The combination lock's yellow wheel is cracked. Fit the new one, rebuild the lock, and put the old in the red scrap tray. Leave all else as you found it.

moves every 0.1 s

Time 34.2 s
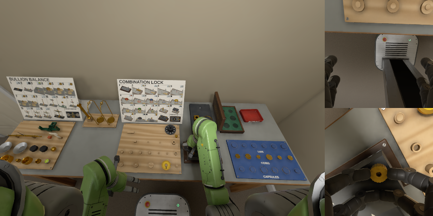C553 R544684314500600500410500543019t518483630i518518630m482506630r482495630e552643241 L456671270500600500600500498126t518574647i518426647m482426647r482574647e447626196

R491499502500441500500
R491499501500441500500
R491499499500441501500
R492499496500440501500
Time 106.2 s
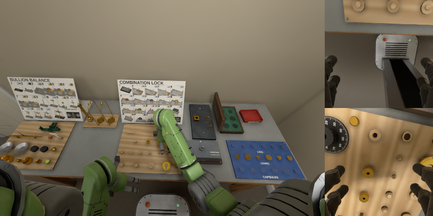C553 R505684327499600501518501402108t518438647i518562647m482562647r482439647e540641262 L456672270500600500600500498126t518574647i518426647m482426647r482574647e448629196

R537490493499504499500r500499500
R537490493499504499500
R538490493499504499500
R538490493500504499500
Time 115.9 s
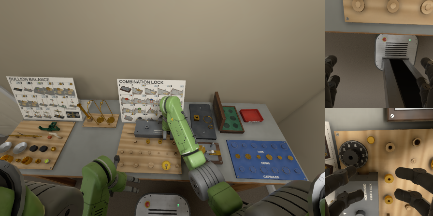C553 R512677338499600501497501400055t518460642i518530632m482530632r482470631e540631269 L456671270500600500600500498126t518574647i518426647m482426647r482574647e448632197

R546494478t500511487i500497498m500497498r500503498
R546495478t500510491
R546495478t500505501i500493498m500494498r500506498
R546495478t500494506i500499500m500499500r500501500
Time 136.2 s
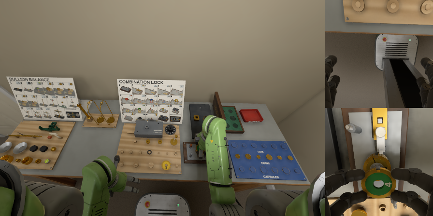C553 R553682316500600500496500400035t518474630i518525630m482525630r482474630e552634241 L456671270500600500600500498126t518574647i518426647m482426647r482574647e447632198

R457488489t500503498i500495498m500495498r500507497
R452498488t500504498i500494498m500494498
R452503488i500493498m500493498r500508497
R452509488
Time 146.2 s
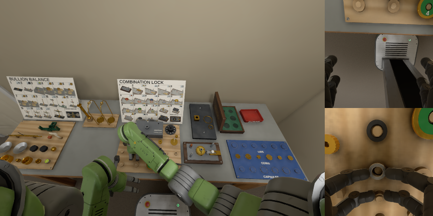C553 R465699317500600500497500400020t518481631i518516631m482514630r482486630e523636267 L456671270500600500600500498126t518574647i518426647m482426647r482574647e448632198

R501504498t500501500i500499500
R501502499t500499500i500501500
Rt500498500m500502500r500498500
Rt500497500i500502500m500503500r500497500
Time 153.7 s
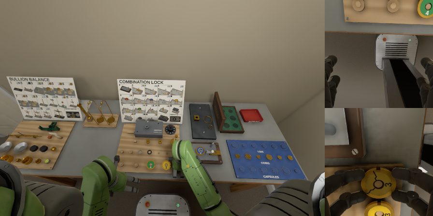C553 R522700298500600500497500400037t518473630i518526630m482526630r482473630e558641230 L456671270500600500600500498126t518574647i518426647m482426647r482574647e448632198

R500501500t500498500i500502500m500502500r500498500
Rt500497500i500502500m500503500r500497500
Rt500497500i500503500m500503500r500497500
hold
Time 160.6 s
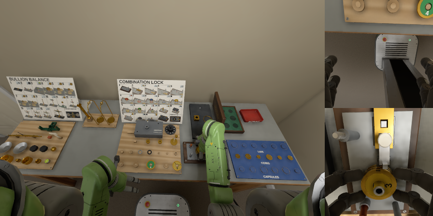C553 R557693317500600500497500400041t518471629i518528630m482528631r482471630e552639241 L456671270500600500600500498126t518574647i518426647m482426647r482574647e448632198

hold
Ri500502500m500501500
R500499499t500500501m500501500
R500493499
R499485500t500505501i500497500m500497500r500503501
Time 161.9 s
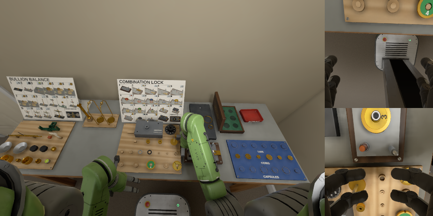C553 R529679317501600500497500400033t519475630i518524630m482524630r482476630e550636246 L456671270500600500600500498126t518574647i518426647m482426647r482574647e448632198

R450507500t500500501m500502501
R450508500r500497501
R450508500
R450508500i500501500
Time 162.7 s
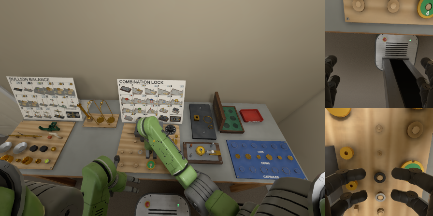C553 R486686317501600500497500400035t519475631i518526631m482525631r482474631e535637260 L456671270500600500600500498126t518574647i518426647m482426647r482574647e448632198

R452507501
R457506500
R467505500
R478503500
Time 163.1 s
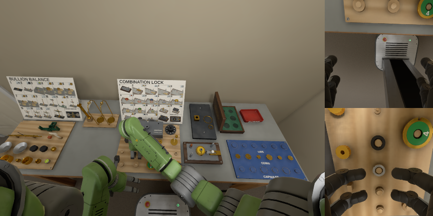C553 R469689317501600500497500400035t519475631i518526631m482525631r482474631e524635266 L456671270500600500600500498126t518574647i518426647m482426647r482574647e448632198

R489501500
hold
hold
hold
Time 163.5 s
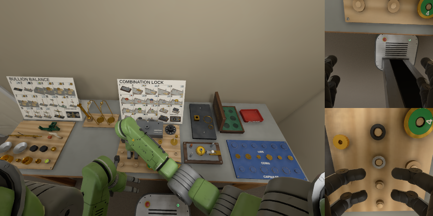C553 R465689317500600500497500400035t519475631i518526631m482525631r482474631e522634267 L456671270500600500600500498126t518574647i518426647m482426647r482574647e448632198

hold
R501501499
R501503499
R501506499
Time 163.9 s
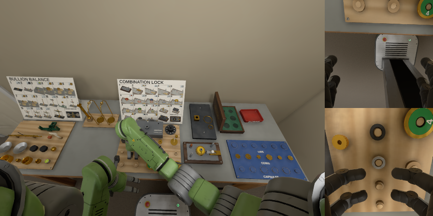C553 R465690317500600500497500400035t519475631i518526631m482525631r482474631e522635267 L456671270500600500600500498126t518574647i518426647m482426647r482574647e448632198

R501514500
R501521499
R501520499
R500514500t500503500i500497500m500497500r500503500
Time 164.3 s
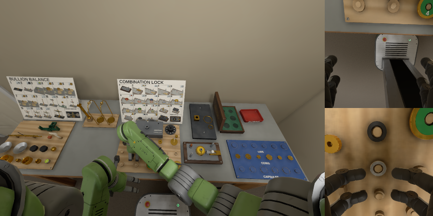C553 R465697317500600500497500400035t519475631i518526631m482525631r482474631e522636267 L456671270500600500600500498126t518574647i518426647m482426647r482574647e448632198

R501509500t500505500i500495500m500495500r500505500
Rt500505500i500495500m500495500r500505500
Ri500495500m500495500r500505500
R501500499t500502500i500495500m500495500r500505500
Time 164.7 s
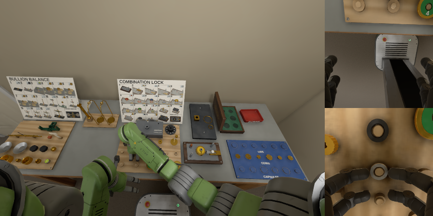C553 R465700317500600500497500400024t519480631i518520631m482520631r482480631e523636267 L456671270500600500600500498126t518574647i518426647m482426647r482574647e448632198

R501500499t500502500i500496500m500496500r500504500
Rt500503500r500503500
Rt500500499i500497499m500498499r500502499
Rt500501498i500494497m500496498r500504498
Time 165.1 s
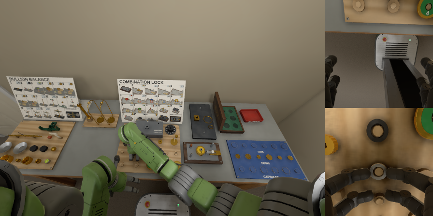C553 R465700317500600500497500400020t519481631i518517631m482516630r482484630e523636267 L456671270500600500600500498126t518574647i518426647m482426647r482574647e448632198

Rt500501498
Rt500504498i500493497m500495498r500505498
Rm500496499r500504499
Rt500506499i500492497m500496499r500504499
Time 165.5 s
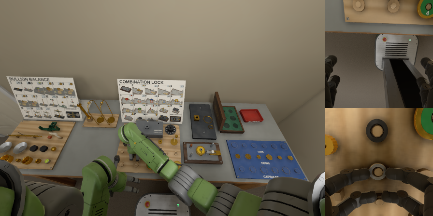C553 R465700317500600500497500400020t519481630i518517630m482511628r482489628e523636267 L456671270500600500600500498126t518574647i518426647m482426647r482574647e448632198

R501499500t500506498i500491497m500496499r500503499
R501496500t500505499i500492497m500499500r500501500
R503492500t500503498i500493497m500502501r500498501
R513485500t500503498i500494497m500503501r500497501
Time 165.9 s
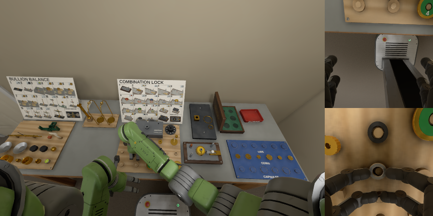C553 R466698317500600500497500400020t519481631i518517631m482510628r482490628e523636267 L456671270500600500600500498126t518574647i518426647m482426647r482574647e448632198

R527480499500501500500t500502499i500496498m500503502r500497502
R540481499m500503501r500497501
R549485499500501500500i500497499
R552488500t500502499m500502501r500498501
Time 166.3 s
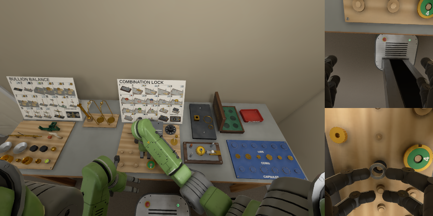C553 R483690317499600501496500400020t519481631i518517631m482513629r482487629e533639261 L456671270500600500600500498126t518574647i518426647m482426647r482574647e448632198

R552489500499501499500t500501499
R552489500499502499500
R552488500i500498499m500501500
R552488500500501499500r500499500
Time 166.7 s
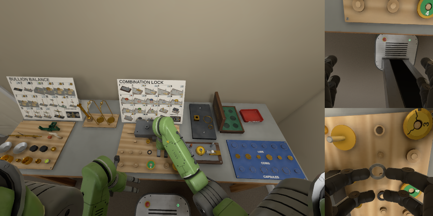C553 R505685318499600500494500400020t519481631i518516631m482514630r482486630e544639254 L456671270500600500600500498126t518574647i518426647m482426647r482574647e448632198

R552489500500501499500
R552489499
R553489499500501499500
R553491500i500497499r500501500
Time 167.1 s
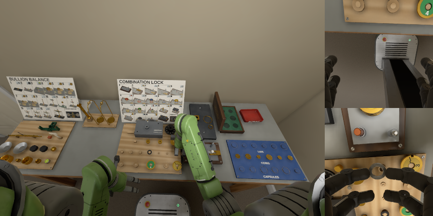C553 R527680318498600500492500400020t519481631i518516631m482514630r482485630e550638247 L456671270500600500600500498126t518574647i518426647m482426647r482574647e448632198

R552492500499502498500t500502500m500499500
R553496500t500502499
R550501500500501499500
R537512500500501499500e501499494 Le500501500
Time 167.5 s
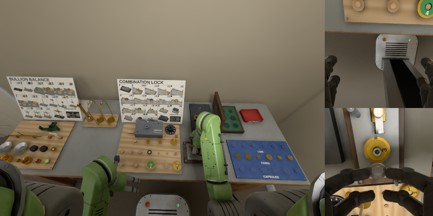C553 R548680318499600500490500400020t519481631i518516631m482513630r482486630e552636244 L456671270500600500600500498126t518574647i518426647m482426647r482574647e448632198

R521522500
R509519500m500501500r500499500
R503511500
hold
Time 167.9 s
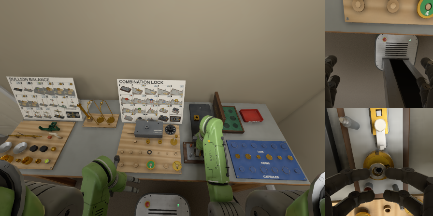C553 R552686318500600500490500400020t519481631i518516631m482514630r482486630e552637242 L456671270500600500600500498126t518574647i518426647m482426647r482574647e448633198

hold
R500500500
Ri500497498m500499500r500501500
hold
R500501499
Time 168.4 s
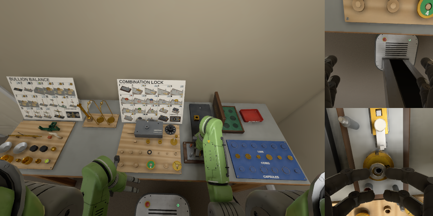C553 R552687318500600500490500400020t519481631i518516631m482514630r482486630e552637242 L456671270500600500600500498126t518574647i518426647m482426647r482574647e448633198

R499503499
R499507499
R500510499m500501500
R500508499t500501500r500499500
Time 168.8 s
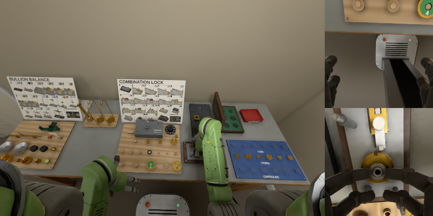C553 R552690317500600500490500400020t519481631i518517631m482513630r482486630e552638242 L456671270500600500600500498126t518574647i518426647m482426647r482574647e448633198

Rt500502500m500500499r500500499
R500500500t500502499m500499500
hold
Ri500498499
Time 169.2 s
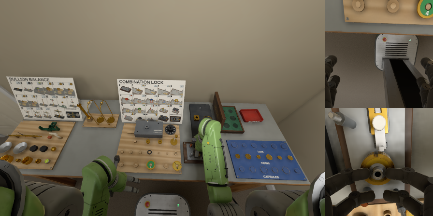C553 R552690317500600500490500400020t519481631i518517631m482513630r482486629e552638242 L456671270500600500600500498126t518574647i518426647m482426647r482574647e448633198

R500501500t500501500i500499500
Rt500499500i500501500m500501499r500499500
Rm500502500r500498501
Rt500497500i500502500m500503500r500497500
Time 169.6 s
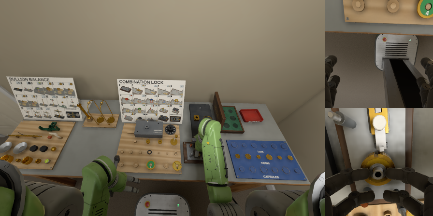C553 R552691318500600500490500400021t519480631i518517631m482514629r482486629e552638242 L456671270500600500600500498126t518574647i518426647m482426647r482574647e448633198

Rt500494500i500507500m500509501r500492501
Ri500507500m500510501r500491501
hold
Ri500503500r500496500
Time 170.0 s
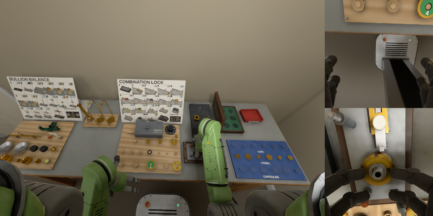C553 R552691318500600500490500400033t519475631i518524631m482523631r482477630e552638242 L456671270500600500600500498126t518574647i518426647m482426647r482574647e448633198

Rm500502500r500498500
Rt500501499
R500497499
R500490499t500498500i500503500m500503500r500497500
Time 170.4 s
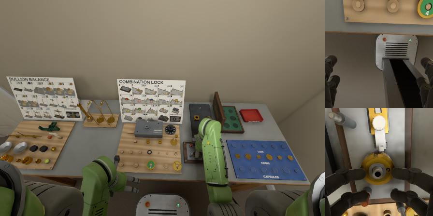C553 R552690317500600500490500400034t519475630i518525631m482525631r482475630e552638242 L456671270500600500600500498126t518574647i518426647m482426647r482574647e448633198

R499478500t500494500i500506500m500507500r500493500
R493471498500499500500t500494500m500506500
R476476493
R461486489500499500500
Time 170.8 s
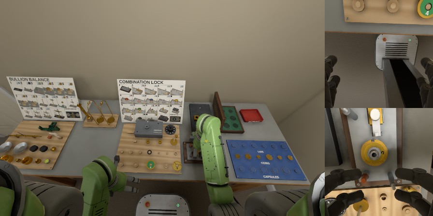C553 R545680316500600500491500400046t519469630i518531631m482531631r482469630e552635241 L456671270500600500600500498126t518574647i518426647m482426647r482574647e447633198

R453497487500499500500
R451503487500498500500
R451508487
R451510487499499501500
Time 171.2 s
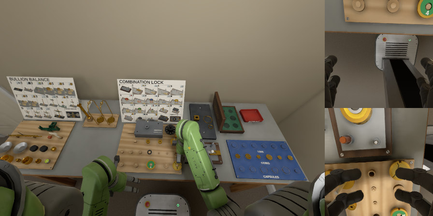C553 R524681310501600501493501400047t519468630i518531631m482531631r482469630e552637241 L456671270500600500600500498126t518574647i518426647m482426647r482574647e448633198

R452511487499499502500
R452512487500498502500
R451512487
R451511486500499501500
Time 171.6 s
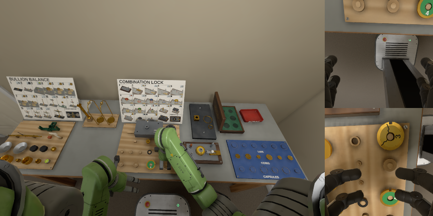C553 R503686304501600500495501400047t519468630i518531631m482531631r482468630e550639244 L456671270500600500600500498126t518574647i518426647m482426647r482574647e448633198

R454511487500499501500
R459510489499498501500
R468507491
R479504494
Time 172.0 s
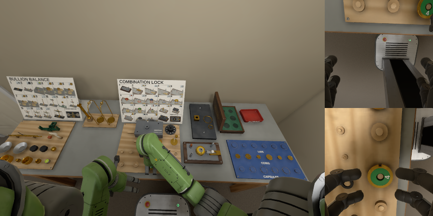C553 R489690300501600500497500400047t519468630i518531631m482531631r482468630e544641249 L456671270500600500600500498126t518574647i518426647m482426647r482574647e448633198

R490503497
hold
hold
hold
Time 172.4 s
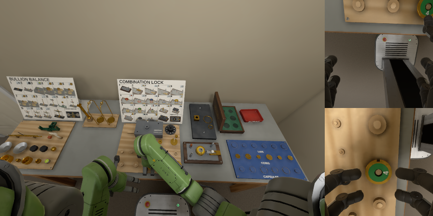C553 R486690299500600500497500400047t519468630i518531631m482531631r482468630e543641249 L456671270500600500600500498126t518574647i518426647m482426647r482574647e448633198

hold
R500502500
R500506500
R500514500
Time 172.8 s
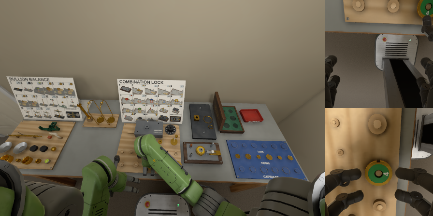C553 R486692299500600500497500400047t519468630i518531631m482531631r482468630e543641249 L456671270500600500600500498126t518574647i518426647m482426647r482574647e448633198

R500521500
R501521500
R501515500501500501500t500502500i500497500m500497500r500503500
R501508500t500507500i500495500m500495500r500505500
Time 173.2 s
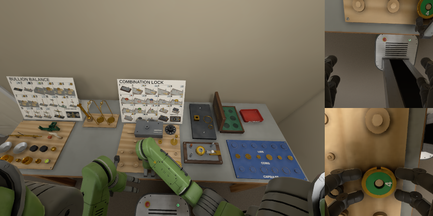C553 R486700299500600500497500400046t519469630i518531631m482531631r482469630e543643249 L456671270500600500600500498126t518574647i518426647m482426647r482574647e448633198

R500503500t500509500i500495500m500495500
Rt500505500i500495500m500495500r500505500
R501500499t500498500i500499500m500499500r500505500
Rt500498500i500498499m500498499r500501500
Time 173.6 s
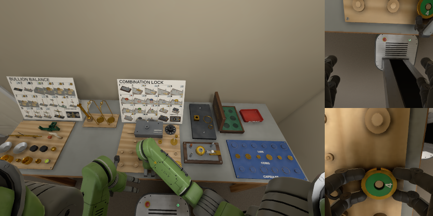C553 R486701299500600500497500400038t519473631i518527631m482527631r482474631e544644249 L456671270500600500600500498126t518574647i518426647m482426647r482574647e448633198

Rt500502499i500495498m500495498r500504499
Rt500503498i500493497m500493497r500506497
hold
Rm500495498
R500496500
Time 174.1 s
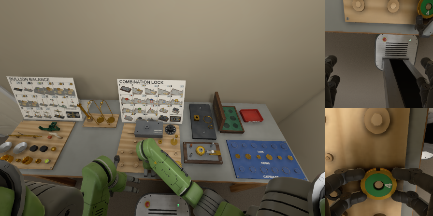C553 R486701299500600500497500400036t519474630i518526630m482526630r482474630e544644248 L456671270500600500600500498126t518574647i518426647m482426647r482574647e448633198

R502492500t500502500
R511485502
R522480505
R534479509
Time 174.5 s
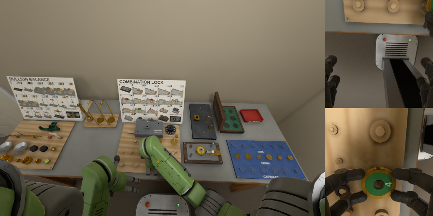C553 R491695300499600500497500400035t519474630i518525630m482525630r482475630e546643247 L456671270500600500600500498126t518574647i518426647m482426647r482574647e448633198

R543481511t500503499m500496499
R547483511t500502499i500496499m500498500r500504499
R548484512
R548484512
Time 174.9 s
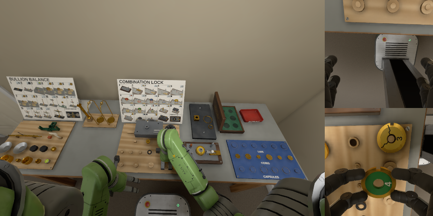C553 R510687305499600500497500400035t519474630i518525630m482525630r482475630e551640242 L456671270500600500600500498126t518574647i518426647m482426647r482574647e448633198

R547484512m500497499
R547485512
R548486512
R549489512
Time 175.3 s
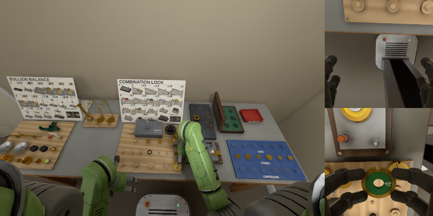C553 R530681311499600500497500400035t519474630i518525630m482525630r482475630e552637239 L456671270500600500600500498126t518574647i518426647m482426647r482574647e448633198

R549493512
R549499512
R547506512
R536516509
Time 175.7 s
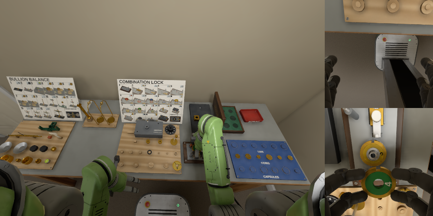C553 R550680316499600500497500400035t519474630i518525630m482525630r482475630e552636241 L456671270500600500600500498126t518574647i518426647m482426647r482574647e448633198

R524523506
R511519503
R503510501
R500504499
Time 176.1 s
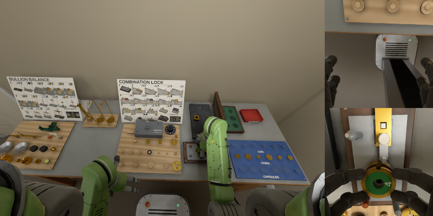C553 R556688317499600500497500400035t519474630i518525630m482525630r482475630e552638242 L456671270500600500600500498126t518574647i518426647m482426647r482574647e447633198

hold
hold
hold
R500501500
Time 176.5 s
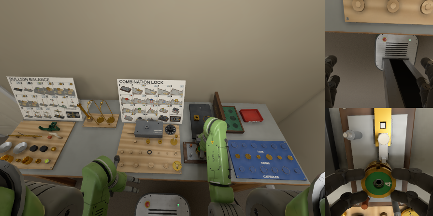C553 R557688317500600500497500400035t519474630i518525630m482525630r482475630e552638242 L456671270500600500600500498126t518574647i518426647m482426647r482574647e448633198

R499502500
R499504500
R500505500
R500504500
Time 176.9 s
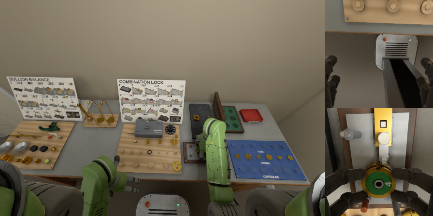C553 R556690317500600500497500400035t519474630i518525630m482525630r482475630e552639242 L456671270500600500600500498126t518574647i518426647m482426647r482574647e448633198

hold
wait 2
R500500500t500501500i500498499m500499500r500502499
R500501500t500501500i500499500m500499500r500501500
Rt500499500i500501500m500501500r500499500
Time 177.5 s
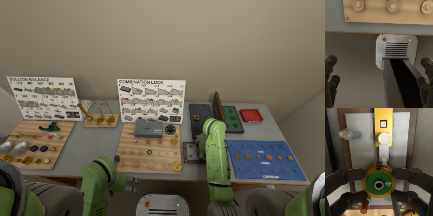C553 R556690318500600500497500400036t519474630i518526630m482525630r482475630e552639242 L456671270500600500600500498126t518574647i518426647m482426647r482574647e448633198

Rt500498500i500502500m500502500r500498500
Rt500497500i500503500m500503500r500497500
Rt500496500i500503500m500503500r500497500
Ri500503500m500503500r500497500
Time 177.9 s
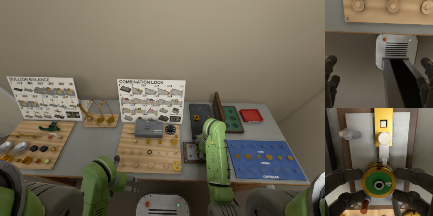C553 R556690317500600500497500400043t519470630i518529630m482528630r482472630e552639241 L456671270500600500600500498126t518574647i518426647m482426647r482574647e448633198

hold
R500497499
R500492499
R495483500t500502501i500499500
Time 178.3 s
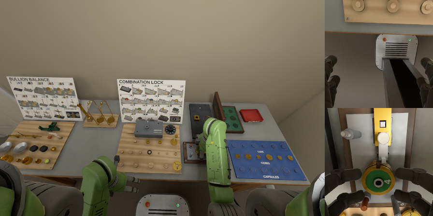C553 R556689317500600500497500400045t519469630i518530630m482530630r482470630e552638241 L456671270500600500600500498126t518574647i518426647m482426647r482574647e448633198

R486473500t500505500i500496499m500496499r500504499
R473473500t500504500i500498500m500498500r500502500
R459483500t500501500i500499500m500499500r500501500
R449493500t500502499i500496499m500496499r500504499
